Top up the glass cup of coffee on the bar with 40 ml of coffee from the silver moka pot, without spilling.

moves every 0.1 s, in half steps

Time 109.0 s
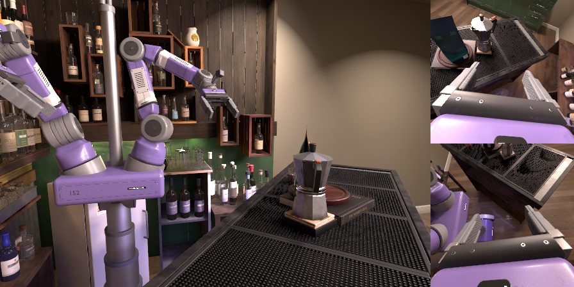C509 R402502396571568522532497405094e340449454 L508506479537559428411499454094e417444520

hold
R500502500 L500502500
R500510500e500510500 L500510500e500510500
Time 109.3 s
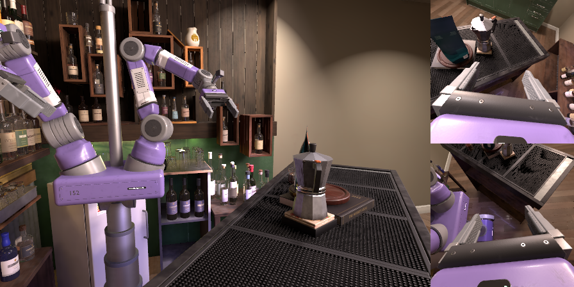C509 R402502396571568522532497405094e340449454 L508506479537559428411499454094e417444520

R500520500e500520500 L500520500e500520500
R500528500e500530500 L500528500e498530500
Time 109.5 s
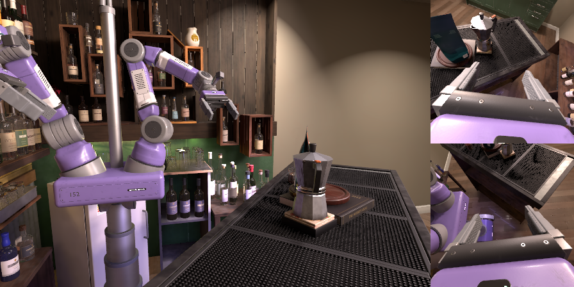C509 R402504396571568522532497405094e340451454 L508509479537559428411499454094e417446520

R500536500e500536500 L500536500e500536500
R500544500e500542500 L500544500e500540500
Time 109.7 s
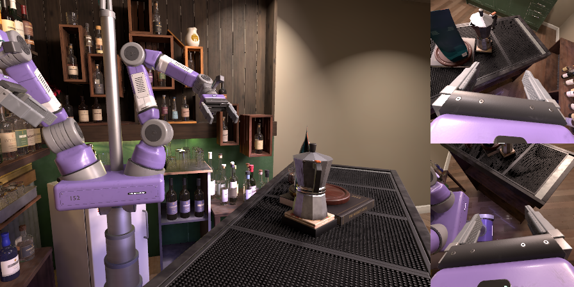C509 R402508396570568522532497405094e340455454 L508512479537559428411499454094e417449520

R500552500e500544498 L500552500e504542501
R500550500e500544498 L500550500e502542502
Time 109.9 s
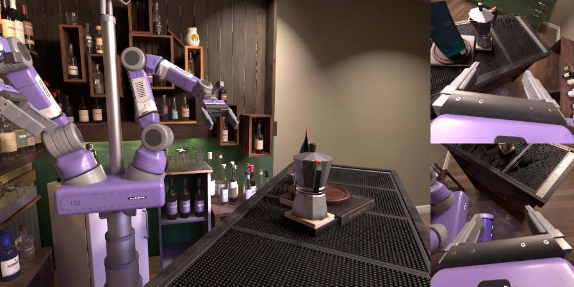C509 R402513396571568522532497405094e340460454 L508518479537559428411499454094e417454520

R500546500e500542500 L500546500e502542502
R500542500e500542500 L500542500e500542500
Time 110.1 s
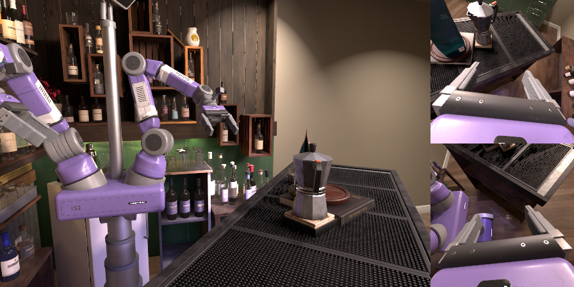C509 R402519396571568522532497405094e340464453 L508523479537559428411499454094e418459520

R500542500e500542500 L500542500e500542500
R500540500e500542500 L500540500e498542500
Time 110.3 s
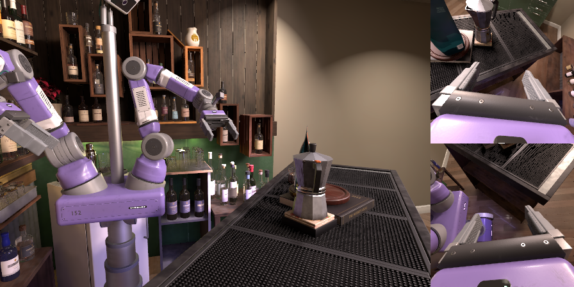C509 R402523396571568522532497405094e340469453 L508528479537559428411499454094e418463520

R500540500e500542500 L500540500e500542500
R500538500e500542500 L500540500e500542498
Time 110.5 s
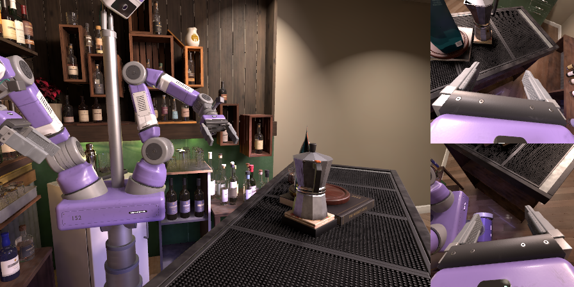C509 R402528396571568522532497405094e340473453 L508532479537559428411499454094e418468520

R498542500e500542500 L500542500e500542500
R500544500e500542500 L500544500e500542500
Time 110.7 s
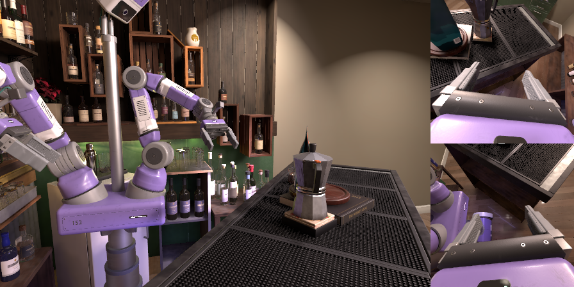C509 R402532396571568522532497405094e340478454 L508537479537559428411499454094e418472520

R500542500e500542500 L500542500e500542500
R500542500e500542500 L500542500e500542500
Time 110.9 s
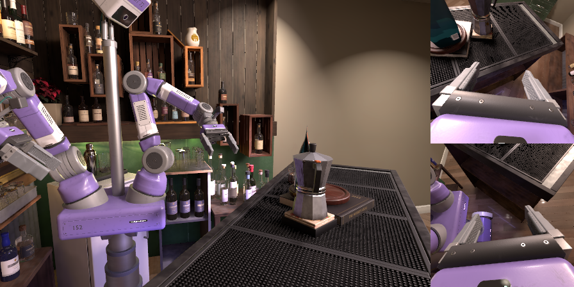C509 R402537396571568522532497405094e340483453 L508541479537559428411499454094e418477520

R500540500e500542500 L500538500e498542500
R500540500e500542500 L500540500e500542500
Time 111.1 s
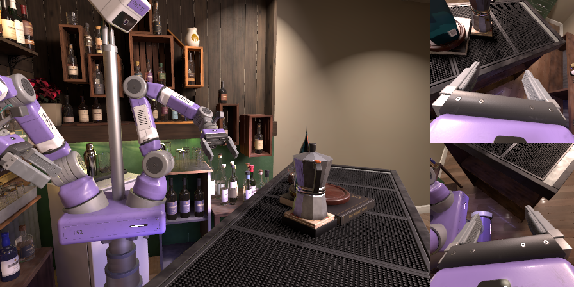C509 R402541396571568522532497405094e340487453 L508546479537559428411499454094e417481520

R500540500e500542500 L500542500e500542500
R500542500e500542500 L500542500e500542498
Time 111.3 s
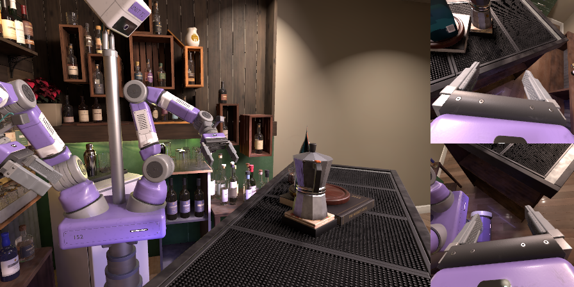C509 R402546396571568522532497405094e340492454 L508550479537559428411499454094e418486520

R500542500e500542500 L500542500e500542500
R500542500e500542500 L500542500e500542500
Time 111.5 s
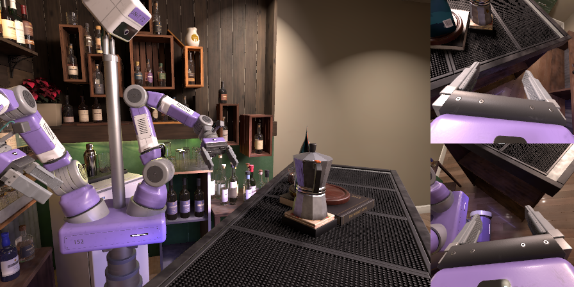C509 R402550396571568522532497405094e340496454 L508555479537559428411499454094e417490520

R500542500e500542500 L500542500e500542500
R500540500e500542500 L500540500e500542498
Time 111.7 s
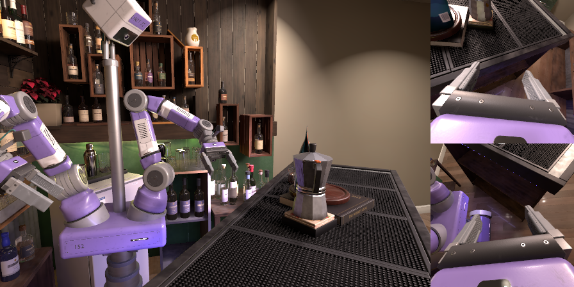C509 R402555396571568522532497405094e340501454 L508559479537559428411499454094e418495520

R500542500e500542500 L500542500e500542500
R500540500e500542500 L500540500e498542500
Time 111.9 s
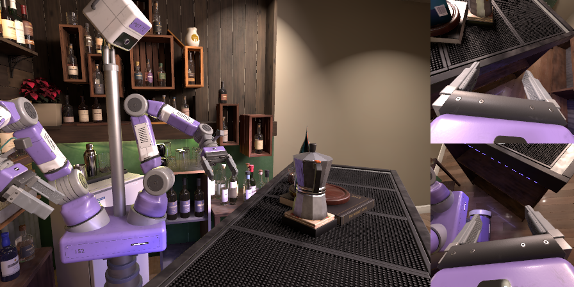C509 R402559396571568522532497405094e340505454 L508564479537559428411499454094e417500520

R500532500e500540502 L500532500e495542497
R500522500e500532502 L500522500e495536495
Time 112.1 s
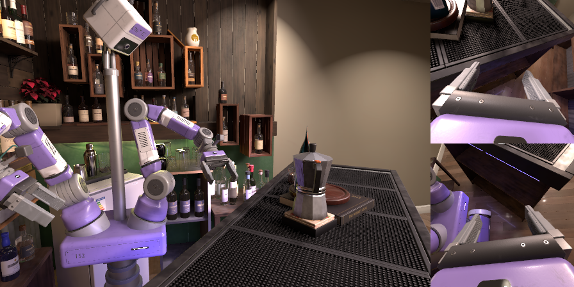C509 R402563396571568522532497405094e340510454 L508568479537559428411499454094e417504520

R500512500e500518502 L500512500e498520498
hold
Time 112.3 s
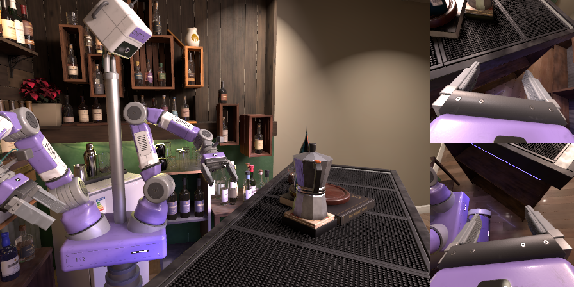C509 R402564396570568522532497405094e340512454 L508569479537559428411499454094e417507519

hold
hold
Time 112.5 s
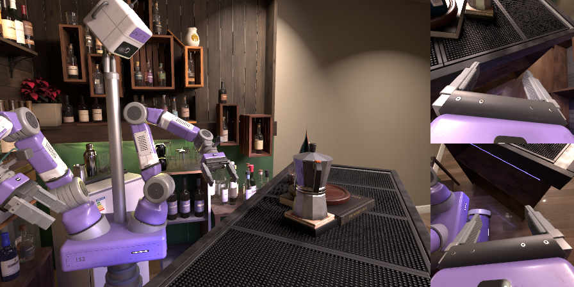C509 R402564396571568522532497405094e340512454 L508569479537559428411499454094e417507520

hold
hold
R500502500
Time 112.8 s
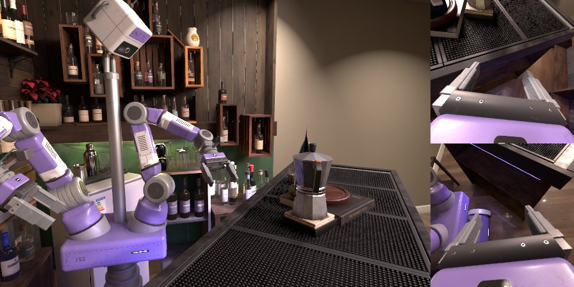C509 R402564396571568522532497405094e340512454 L508569479537559428411499454094e417507520

Le498506525
Le497510545
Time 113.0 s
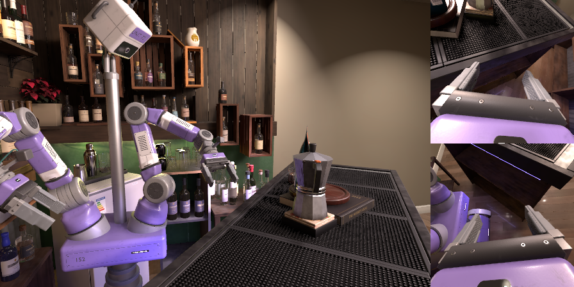C509 R402565396571568522532497405094e340512454 L508569478536559428411499454094e417507522

Le498510549
Le499510545
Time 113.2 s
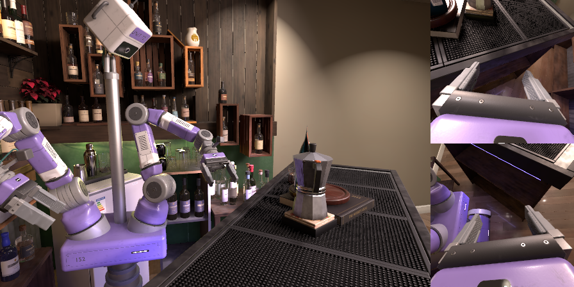C509 R402564396571568522532497405094e340512454 L508569479537559428411499454094e416508527

L503500495e505510540
L513496484500496500500e512504526
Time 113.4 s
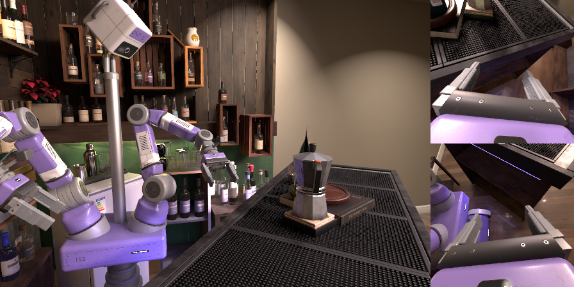C509 R402565396571568522532497405094e340512454 L508569478537559428411499454094e417509531

L529488467500492500500e523494506
L544484446500488500500
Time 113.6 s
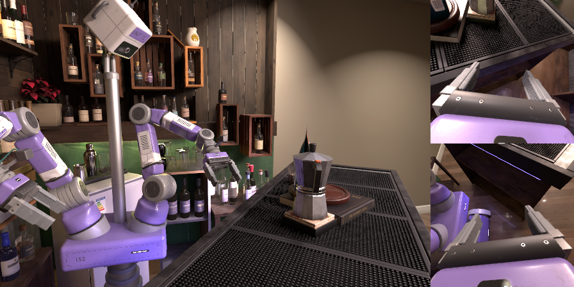C509 R402564396571568522532497405094e340512454 L512567474539559430413499451094e419509532

L554482432498482498500
L560480421495476495500
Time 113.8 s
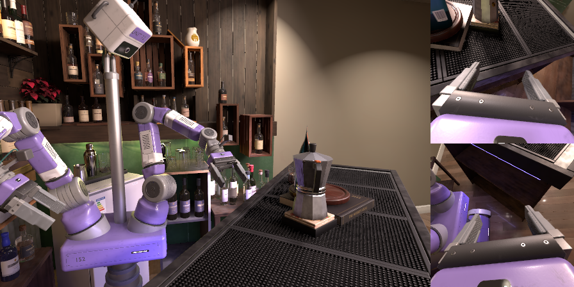C509 R402565396571568522532497405094e340512454 L518565466545558432417499444094e424507530

L561480415492472491500
L559482413492468489500
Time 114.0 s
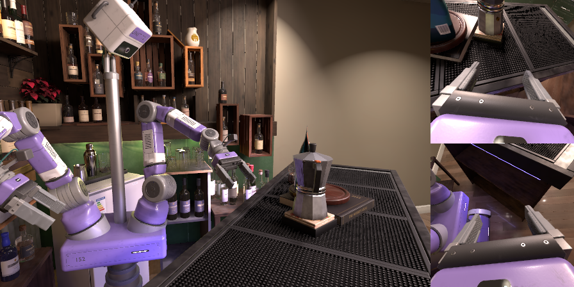C509 R402565396571568521532497405094e340512454 L525563456554555436423500436094e430505527

L555486418491466485500
L553488426489466484500
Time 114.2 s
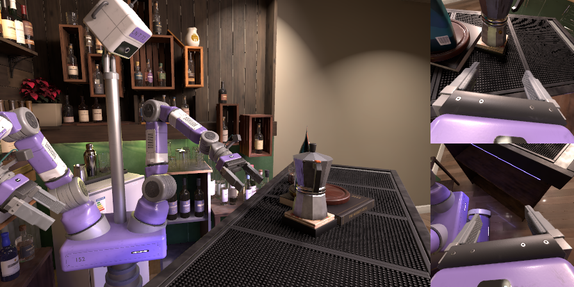C509 R402565396571568522532497405094e340512454 L531562448564550442432502427094e436504525

L546490434489468484500
L543490440489468482500
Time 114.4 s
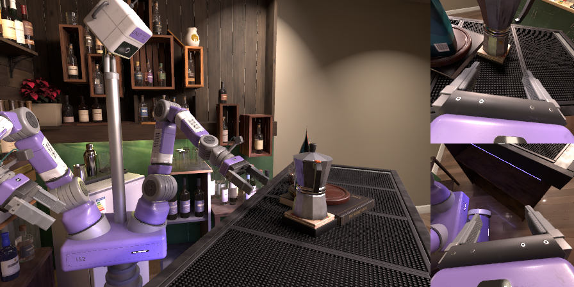C509 R402564396571568521532497405094e340512454 L536561441573544448441503419094e448505526

L541490444489470480500
L539490453487472480500
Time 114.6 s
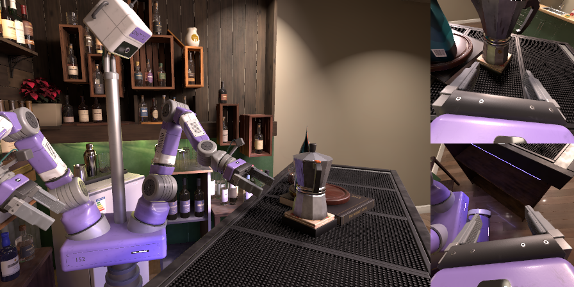C509 R402565396571568522532497405094e340512454 L540560435582536455451503413094e457505521

L537492466486472478500
L535494476488472478500
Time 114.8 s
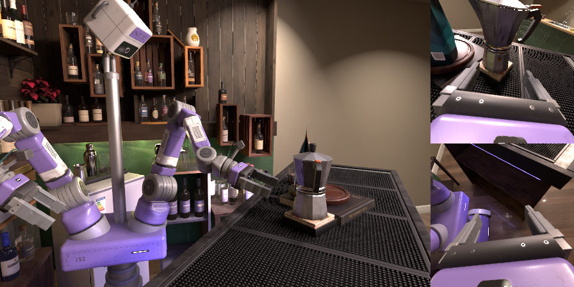C509 R402565396571568521532497405094e340512454 L544560432589527462460502408094e464506515

L530496483489476480500
L525498492491482485500
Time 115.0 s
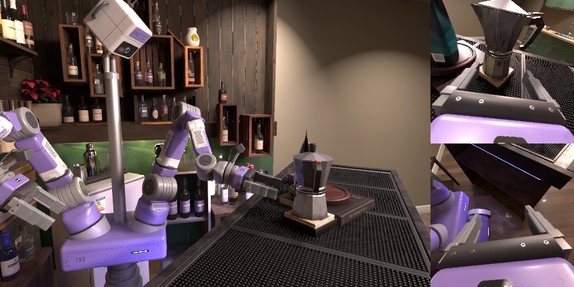C509 R402565396571568522532497405094e340512454 L547559430593520469468501405094e470508509

L518498497494488489500
L508500499497492494500
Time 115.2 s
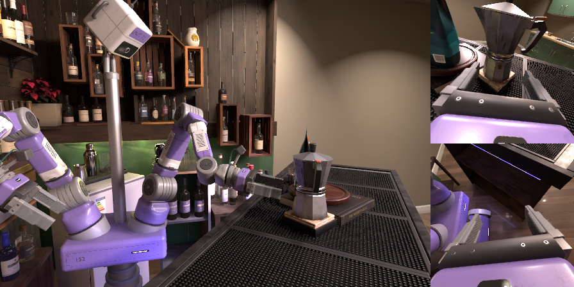C509 R402565396571568522532497405094e340512454 L549559430595516472472500404094e472509506

L502500500
hold
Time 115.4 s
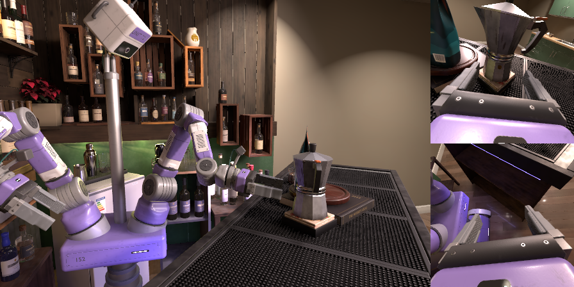C509 R402565396571568522532497405094e340512454 L549559430595516473473500404094e473509505

hold
hold
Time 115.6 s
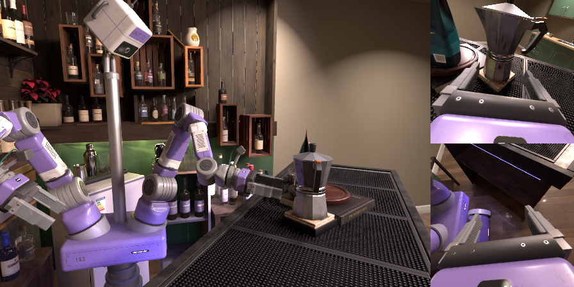C509 R402565396571568522532497405094e340512454 L549559430595516473473500404094e473509505

L522500498500502500500
L544500495500504500500
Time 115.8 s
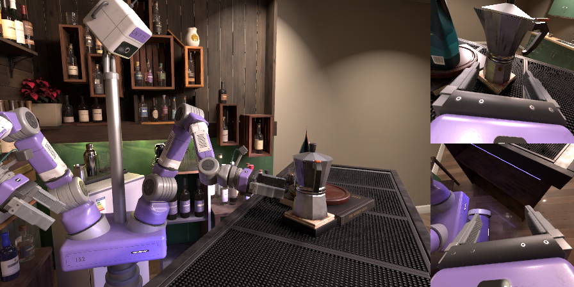C509 R402565396571568522532497405094e340512454 L550559430595516473472500404094e473509505

R500500500 L562500494500504500500
L569500491
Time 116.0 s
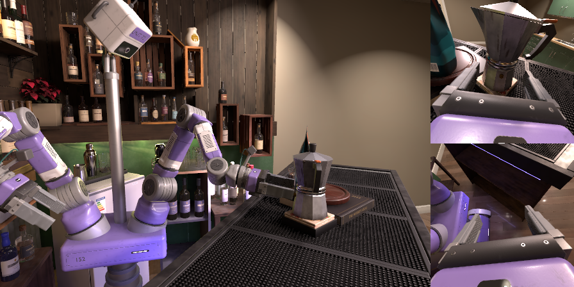C509 R402565396571568522532497405094e340512454 L559559429594516471471500404094e475510504

L565504487500502500500
L556508485
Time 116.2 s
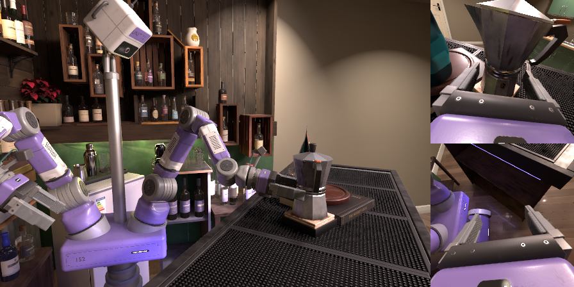C509 R402565396571568522532497405094e340512454 L566559427594516471470500405094e478512502

L546508486
L538506488
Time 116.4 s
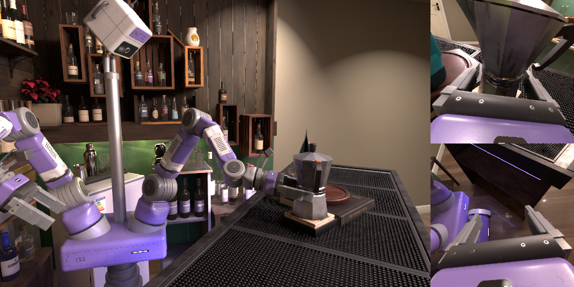C509 R402565396571568522532497405094e340512454 L570560426594516471470500405094e481514499

L533504490
L525504492
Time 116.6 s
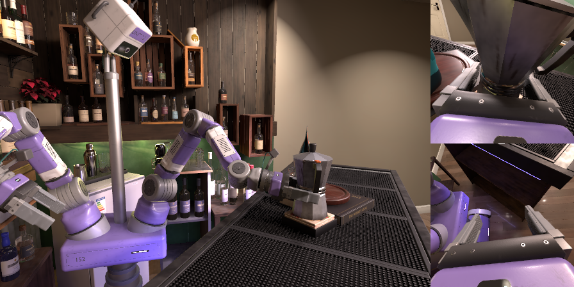C509 R402565396571568522532497405094e340512454 L574561425594516471470500405094e483515498

L513502496
hold
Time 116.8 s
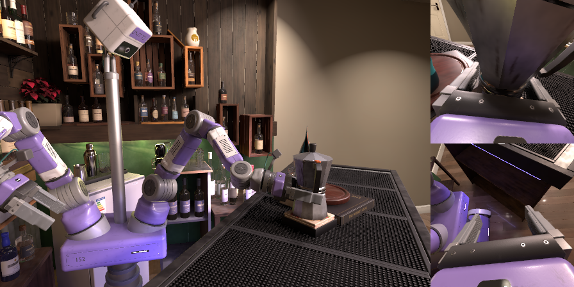C509 R402565396571568522532497405094e340512454 L575561424594516471470500405094e484516497

L500500500
L500500500500500500460
L500502500500500500460
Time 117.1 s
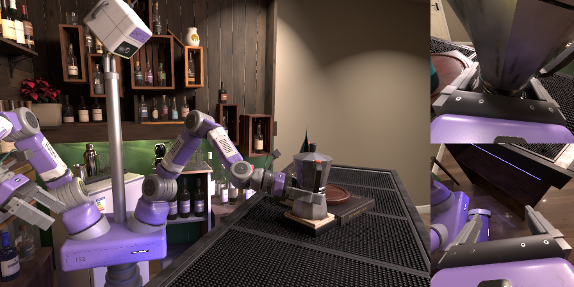C509 R402565396571568522532497405094e340512454 L575561424594516470470500405094e484516497

L500500500500500500460
L500500500500500500460
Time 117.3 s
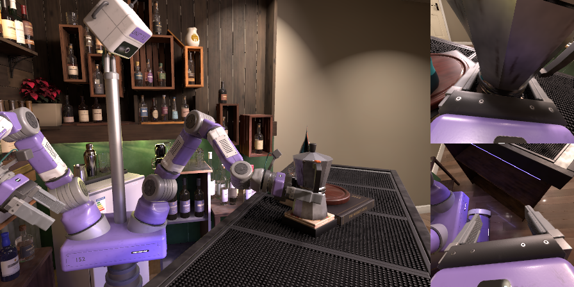C509 R402565396571568522532497405094e340512454 L575561424594516470470500405084e484516497

L500500500500500500490
L500500500500500500490
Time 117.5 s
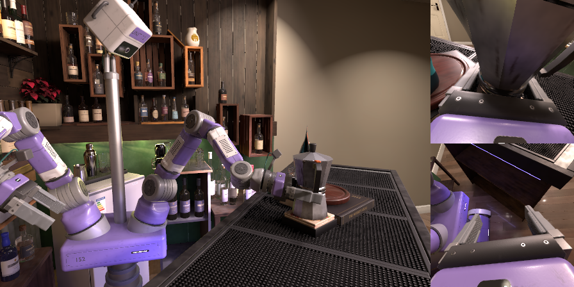C509 R402565396571568522532497405094e340512454 L575561424594516470470500405084e484516497

L500500500500500500490
hold
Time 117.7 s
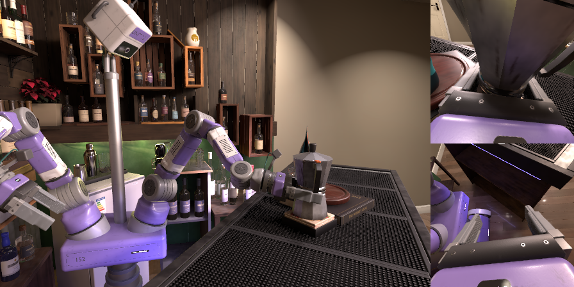C509 R402565396571568522532497405094e340512454 L575561424594516470470500405084e484516497

hold
hold
hold
